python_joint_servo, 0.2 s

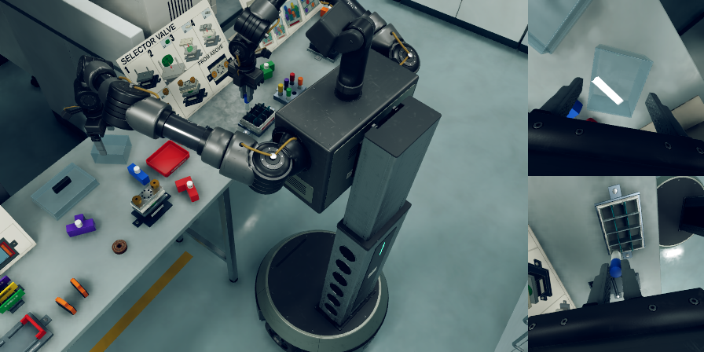R joints 120 0 -112 109 -60 22 -79, 435 -11 138, 0 0 -100, -99 -13 0, 16. L joints 105 26 -132 53 -69 32 -19, 657 403 79, 0 0 -100, 67 -74 0, 94. Torso joints 711. Base. Camera -418 762 1251, 42 -42 -80, -71 -71 0
right.servo_j([2.093, 0.006, -1.958, 1.901, -1.044, 0.378, -1.381])
right.gripper.move(0.016)
left.servo_j([1.839, 0.456, -2.303, 0.932, -1.201, 0.550, -0.340])
left.gripper.move(0.094)
torso.move(0.711)
base.move(0.000, 0.000, 0.000)

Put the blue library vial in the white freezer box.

right.servo_j([2.056, -0.011, -1.973, 1.893, -1.034, 0.335, -1.377])
right.gripper.move(0.000)
